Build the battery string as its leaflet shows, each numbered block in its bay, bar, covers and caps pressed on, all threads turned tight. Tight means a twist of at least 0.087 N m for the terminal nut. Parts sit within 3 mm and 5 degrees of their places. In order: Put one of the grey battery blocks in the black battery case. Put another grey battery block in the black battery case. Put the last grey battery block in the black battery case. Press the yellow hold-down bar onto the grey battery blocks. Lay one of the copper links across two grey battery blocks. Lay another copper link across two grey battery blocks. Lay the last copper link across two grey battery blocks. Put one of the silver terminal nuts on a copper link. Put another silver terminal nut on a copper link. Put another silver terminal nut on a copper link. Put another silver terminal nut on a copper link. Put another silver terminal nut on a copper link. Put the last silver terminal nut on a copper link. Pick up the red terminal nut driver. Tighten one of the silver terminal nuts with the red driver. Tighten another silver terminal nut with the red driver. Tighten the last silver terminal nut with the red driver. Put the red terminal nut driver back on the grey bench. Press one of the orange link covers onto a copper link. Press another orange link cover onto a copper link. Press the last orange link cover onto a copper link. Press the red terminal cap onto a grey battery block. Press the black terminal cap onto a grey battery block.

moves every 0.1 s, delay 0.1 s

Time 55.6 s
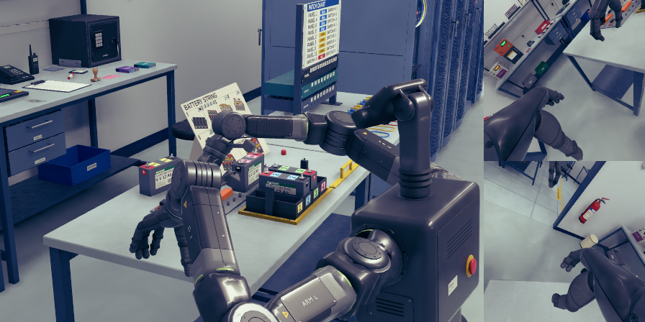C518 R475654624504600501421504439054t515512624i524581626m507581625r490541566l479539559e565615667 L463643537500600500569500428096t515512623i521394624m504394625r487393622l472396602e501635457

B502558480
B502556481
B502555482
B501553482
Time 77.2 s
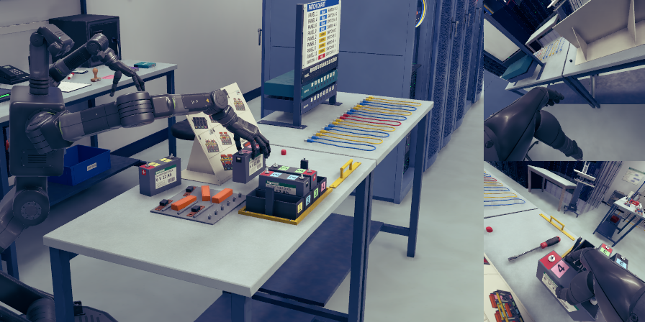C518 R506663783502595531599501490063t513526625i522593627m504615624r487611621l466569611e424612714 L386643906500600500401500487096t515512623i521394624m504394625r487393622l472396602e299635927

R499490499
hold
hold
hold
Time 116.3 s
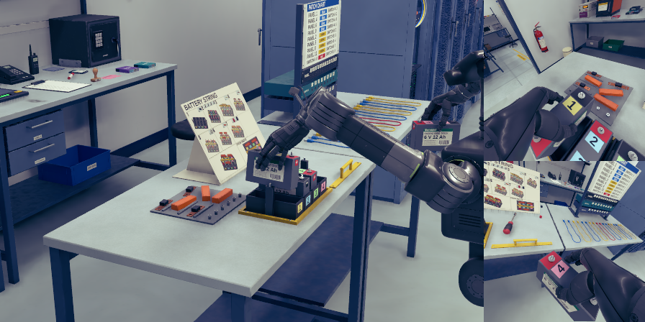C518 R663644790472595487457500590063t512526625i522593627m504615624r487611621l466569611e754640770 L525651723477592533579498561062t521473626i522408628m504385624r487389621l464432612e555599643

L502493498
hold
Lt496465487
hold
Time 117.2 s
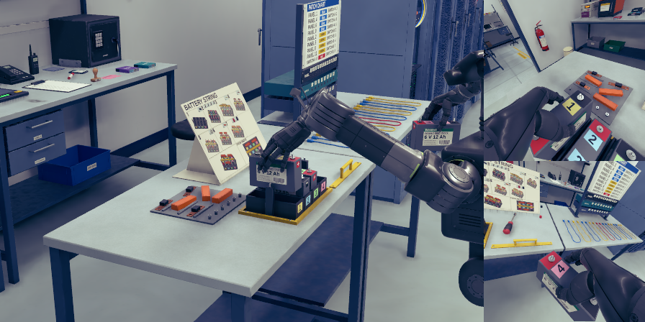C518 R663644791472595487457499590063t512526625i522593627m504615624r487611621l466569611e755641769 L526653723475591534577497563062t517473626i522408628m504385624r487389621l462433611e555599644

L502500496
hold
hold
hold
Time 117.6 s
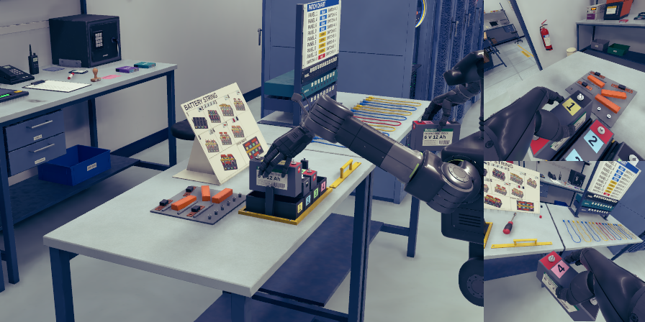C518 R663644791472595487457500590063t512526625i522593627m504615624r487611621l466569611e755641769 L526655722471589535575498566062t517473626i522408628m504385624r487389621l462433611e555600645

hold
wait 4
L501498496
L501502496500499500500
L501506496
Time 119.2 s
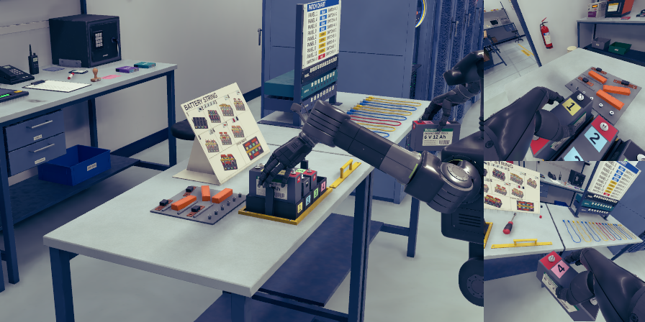C518 R663644790472595487457500590063t512526625i522593627m504615624r487611621l466569611e755641769 L526663722471589535574498567062t517473626i522408628m504385624r487389621l462433611e553603646

L501508497
L501513497
L501512497e499506506
L502507497e500504506
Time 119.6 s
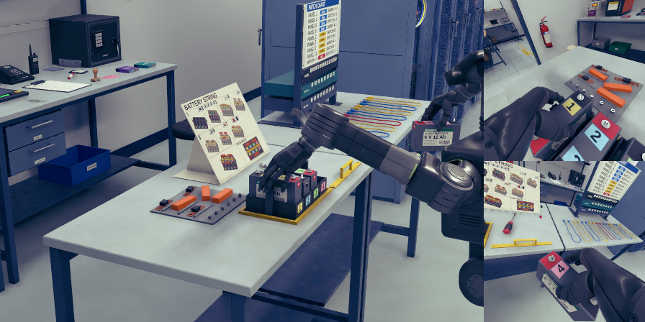C518 R663644791472595487457500590063t512526625i522593627m504615624r487611621l466569611e755641769 L526668722471589535574498567062t517473626i522408628m504385624r487389621l462433611e552606647

L502504497e500503505
Le500502503
hold
hold
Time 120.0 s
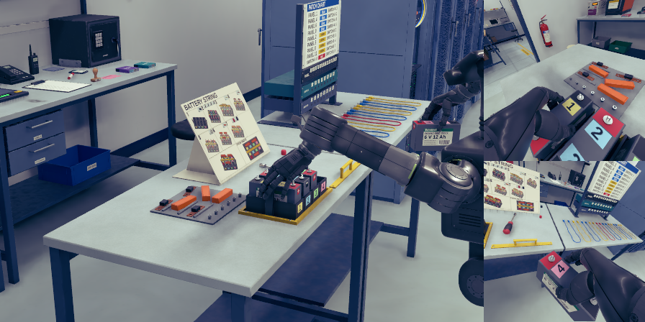C518 R663644791472595487457499590063t512526625i522593627m504615624r487611621l466569611e755641769 L526672722471589535574498567062t517473626i522408628m504385624r487389621l462433611e552608647

hold
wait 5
Lt494483495i500499500l502496500
Lt490508498l502486500
Lt490512497i500502500l502484499
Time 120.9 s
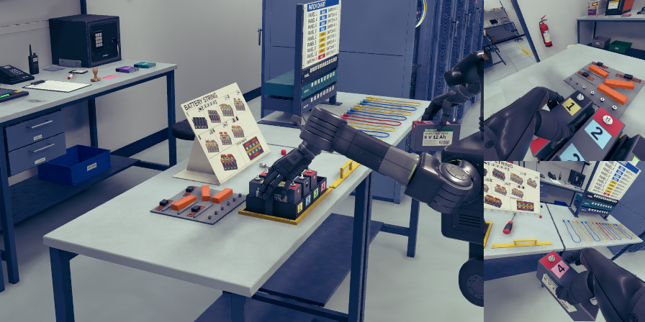C518 R663644791472595487457500590063t512526625i522593627m504615624r487611621l466569611e754641769 L526672723471589535574498567063t515473626i521406627m504385624r487389621l461430611e552608647

Lt494515497l503487498
Lt498508499i500507502l501501500
L500508499t502500502i500507502l500507501
Lt503498502i500507502l500508501
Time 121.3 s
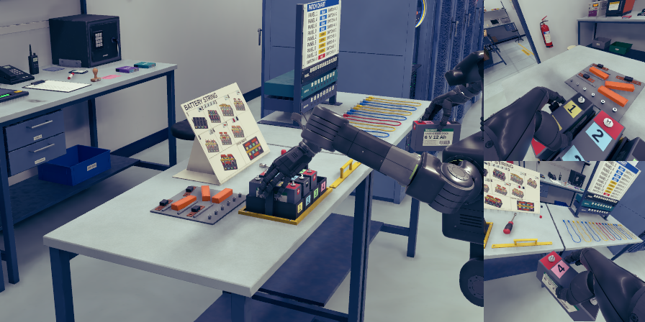C518 R663644790472595487457499590063t512526625i522593627m504615624r487611621l466569611e754640770 L526670722470589535574498567072t507484623i521409628m504385624r487389621l464418611e552607647

Li500504501
Li501499500l500502500
Li501495499
Lt500501500i501493498
Li500491498
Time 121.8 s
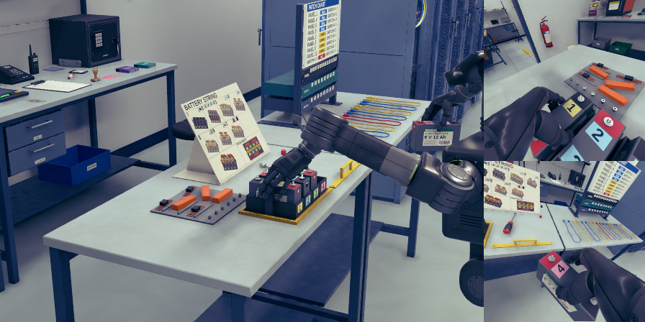C518 R664644790472595487457500590063t512526625i522593627m504615624r487611621l466569611e754640770 L526671722470589535574498567070t510480625i522407628m504385624r487389621l463425611e552608647

Li500490497
R500492499 Li500490497
R499490502501501500500 Li500498500
R497486505501502500500 Li500501501
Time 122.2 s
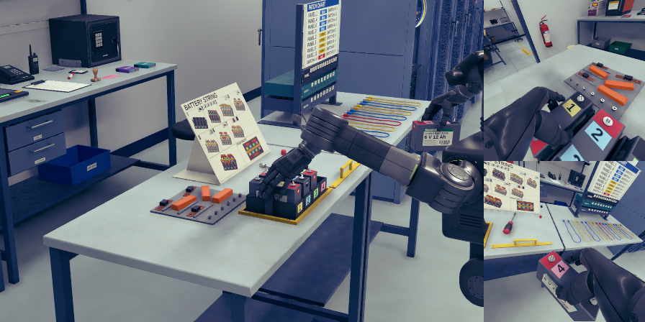C518 R663644791472595487457500590063t512526625i522593627m504615624r487611621l466569611e754640770 L526671722471589535574498567073t509480625i522398626m504385624r487389621l463425611e552608647

R495483509501503499500 Li500503501
R492479511501504499500
R489476514501505500500
R486473515501506500500 Li500501500
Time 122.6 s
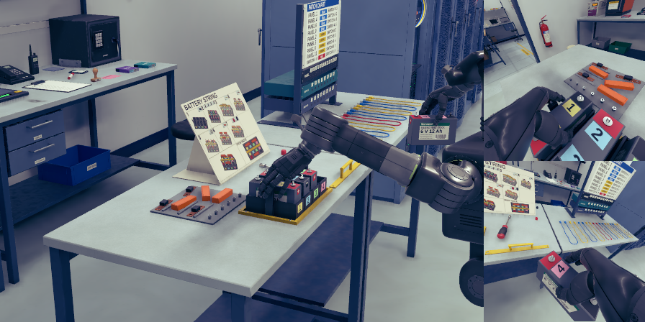C518 R661639795472595488462500592063t512526625i522593627m504615624r487611621l466569611e752635772 L526671722471589535574498567072t509480625i522401626m504385624r487389621l463425611e552608647

R483471517501506500500
R479469517501506499500
R474467517502507499500 Li500502501
R469465515502507500500 Li500503501
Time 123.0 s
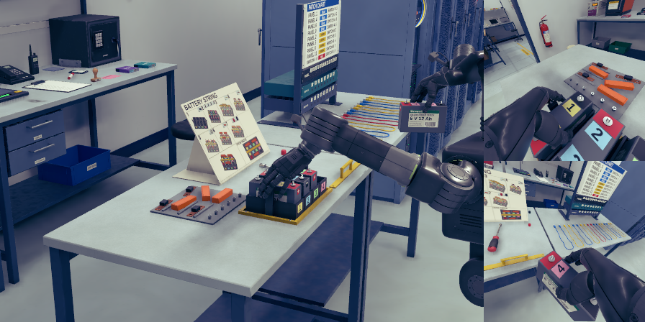C518 R652630804471595490470501595063t512526625i522593627m504615624r487611621l466569611e744624776 L526671722471589535574498567071t509480625i522402626m504385624r487389621l463425611e552608647

R465465512501507500500e462471511 Li500502501
R461465510501507500500e456472510 Li500498500
R456467507501507500500
R452467503501507500500
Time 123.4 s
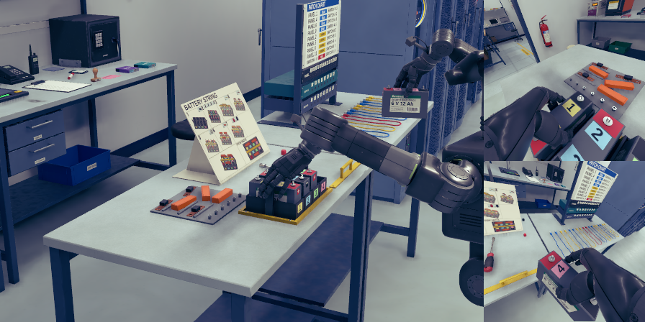C518 R637618810471595493480501598063t512526625i522593627m504615624r487611621l466569611e728611781 L526672722471589535574498567071t509480625i522403627m504385624r487389621l463425611e552608647

R449470498501506500500
R446472494502506500500e444479496 Li500501501
R444477489502506500500
R444482485501505500500 Li500501500
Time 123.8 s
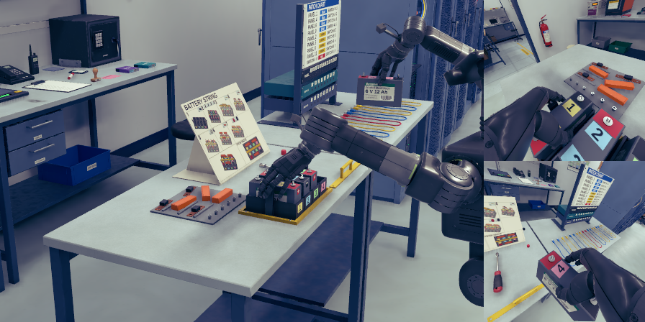C518 R614609810470595496489500599063t512526625i522593627m504615624r487611621l466569611e705600781 L526672722471589535574497567072t510480625i522402627m504385624r487389621l463425611e552608647

R443484481501504500500 Li500499500
R445489476501504500500e441494482
R446494472501505500500 Li500495499
R447499470501504500500 Li500497499
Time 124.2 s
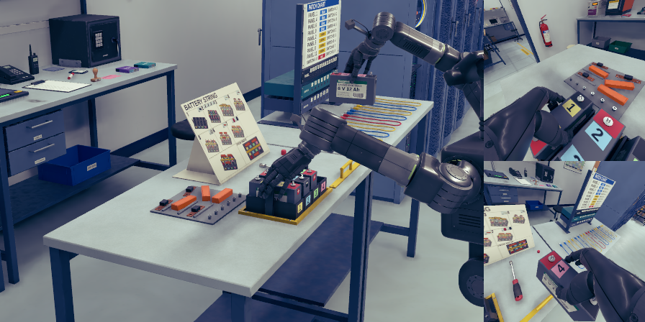C518 R589606802470595498495501600063t512526625i522593627m504615624r487611621l466569611e680595775 L526672722471589535574497567071t510480625i522403627m504385624r487389621l463425611e552608647

R450501468501504500500 Li500499500
R455504466501504500500
R459507465501503500500 Li500502501
R464509466501503500500 Li500501500
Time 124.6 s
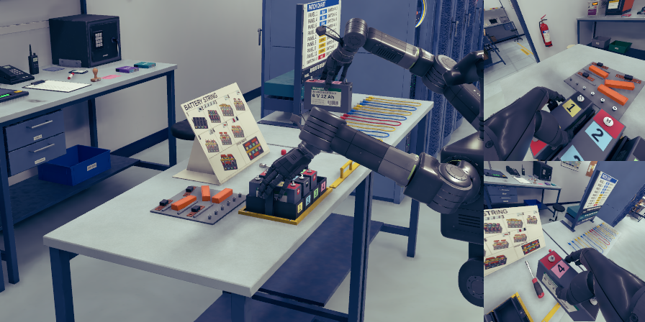C518 R567610789470595499501501600063t512526625i522593627m504615624r487611621l466569611e658595764 L526672722471589535574497567072t510480625i522401626m504385624r487389621l463425611e552608647

R469511466500503500500e462511470
R474511467500503500500
R478511469 Li500496499
R482509473501502499500 Li500493498
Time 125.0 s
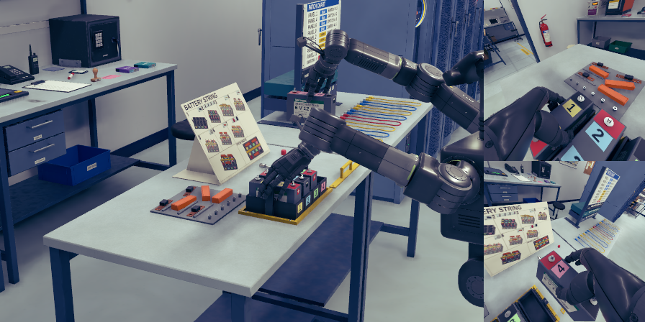C518 R553617775470595500505501600063t512526625i522593627m504615624r487611621l466569611e643599753 L526672722471589535574497567071t510481625i521406627m504385624r487389621l463425611e552608647

R487507477501502499500 Li501492498
R491506480 Li500496499
R495504484500501500500 Li500499500
R498500490500501500500
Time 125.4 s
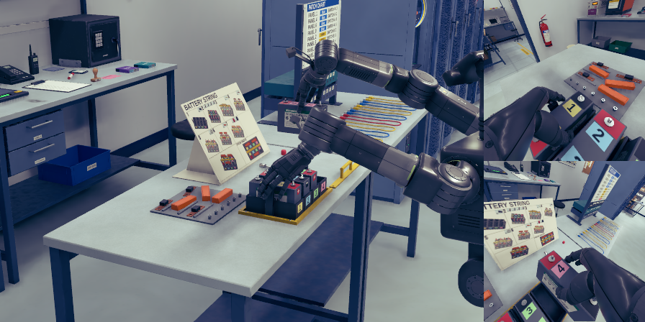C518 R546623766470595501507501600063t512526625i522593627m504615624r487611621l466569611e635603744 L526672722471589535574497567074t510481625i522400626m504385624r487389621l463425611e552608647

R501496495
Li500501500
hold
hold
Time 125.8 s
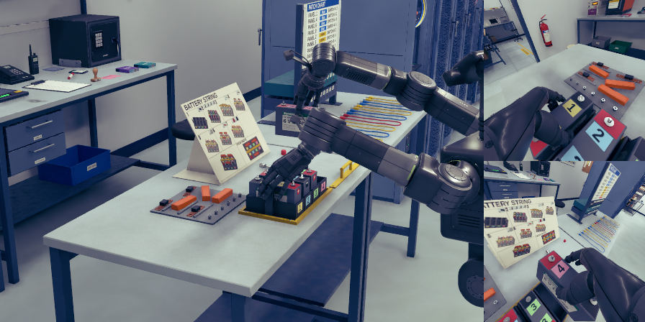C518 R545624764470595501508501600063t512526625i522593627m504615624r487611621l466569611e633604742 L526672722471589535574497567073t510481625i521402626m504385624r487389621l463425611e552608647

R505494499 Li500503501
L502497500
L502490500i500502501e503494501
L502483499i500498500
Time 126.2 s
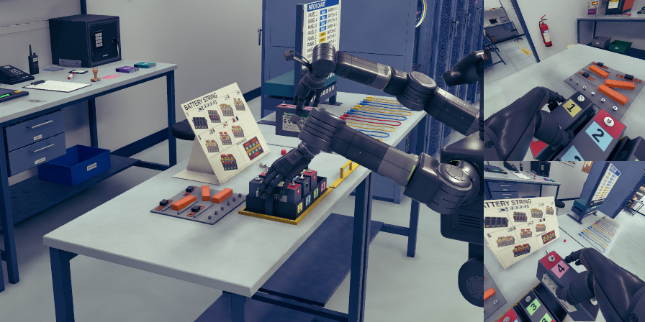C518 R545625764470595501508501600063t512526625i522593627m504615624r487611621l466569611e634604742 L526671722472589535574497567072t510481625i521404627m504385624r487389621l463425611e552608647

L503480499i500496499l503498500
L502475498i500496499l505497499
L502467496500502500500i500497499l505497499
L503463487498508499500l505497498
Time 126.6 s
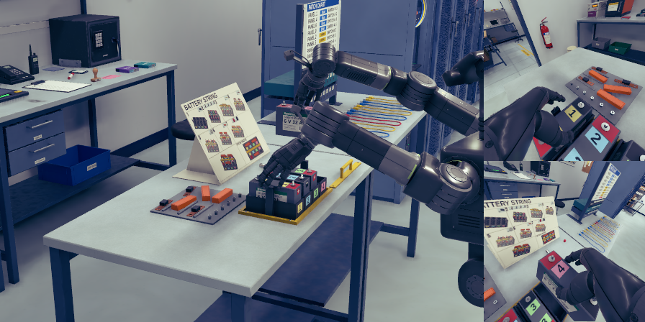C518 R545624764470595501508501600063t512526625i522593627m504615624r487611621l466569611e634604742 L526663722471589535574498567074t510482625i521400626m504385624r487389621l467423611e553604646

L506470471495519497500i500497499l504497499e498488455
L508480457493528497500i500494498l503498499e496494435
L510487452492533497500e497504428
L510491451491534498500
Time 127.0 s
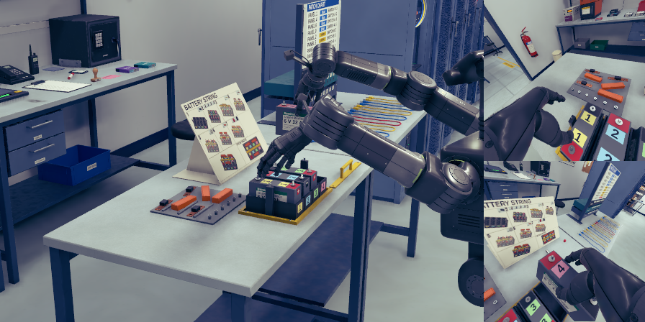C518 R545624764470595501508501600063t512526625i522593627m504615624r487611621l466569611e634603742 L528652709485593535591499542074t510482625i521400626m504385624r487389621l472420609e553599628

L510492451490534499500
L510492453490534500500
L511491453490534501500
L512491452490534502500
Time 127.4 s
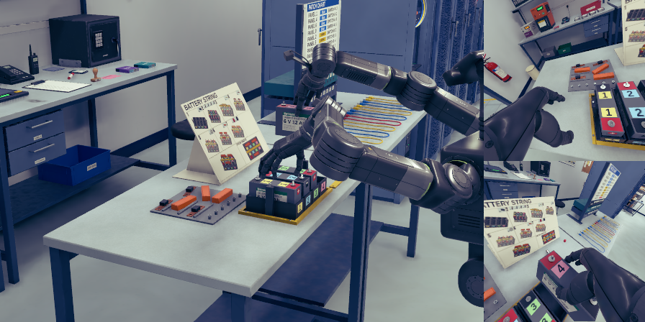C518 R545625764470595501508501600063t512526625i522593627m504615624r487611621l466569611e634604742 L532649688501597525600500493075t510482625i521399626m504385624r487389621l472420609e554607598

L512492451490535503500
L512492451491535505500
L513492452492534506500
L512492455492532506500
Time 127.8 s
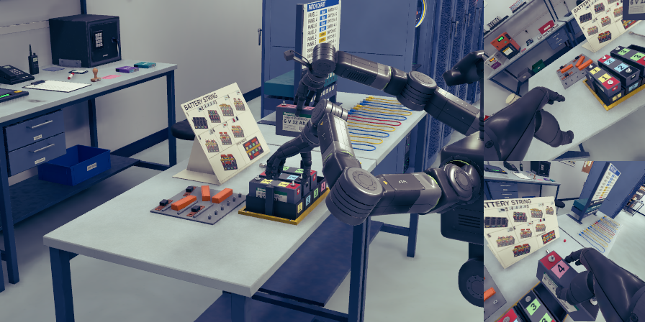C518 R545624764470595501508501600063t512526625i522593627m504615624r487611621l466569611e634604743 L537647667504599511584502446075t510482625i521399626m504385624r487389621l472420609e561624576

L510493464494526506500
R504497500 L507495475496518504500
R505504500 L505497487497510502500
R505513500
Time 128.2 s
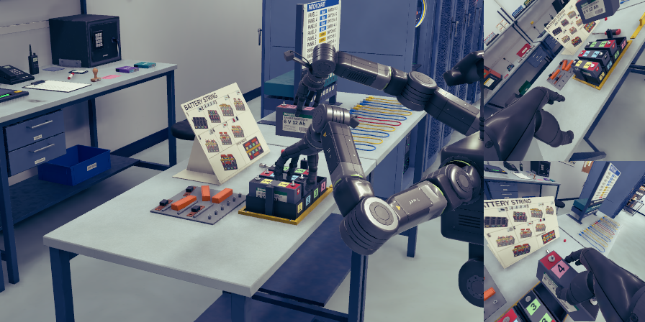C518 R545625764470595501508501600063t512526625i522593627m504615624r487611621l466569611e634604743 L539645653499600503562503422075t510482625i521399626m504385624r487389621l472420609e568637567

R505522501
R505527500
R506528499
R506523499
